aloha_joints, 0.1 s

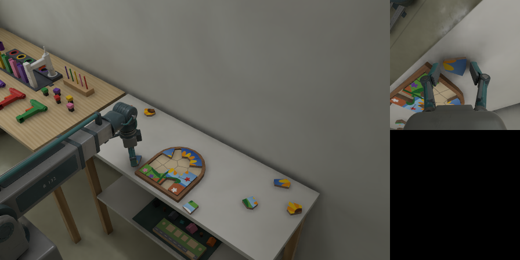R joints -8 85 57 57 0 -85 44, 616 77 31, 0 0 -100, 59 81 0, 65. Torso joints 603. Base. Camera -45 -809 1116, 57 48 -66, 63 -78 -2
[-0.135, 1.477, 0.057, 0.057, 0.002, -1.478, 0.769, 0.68, 0.603, 0.000, 0.000, 0.000]

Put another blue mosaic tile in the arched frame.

[-0.133, 1.458, 0.057, 0.057, 0.002, -1.458, 0.768, 0.68, 0.603, 0.000, 0.000, 0.000]
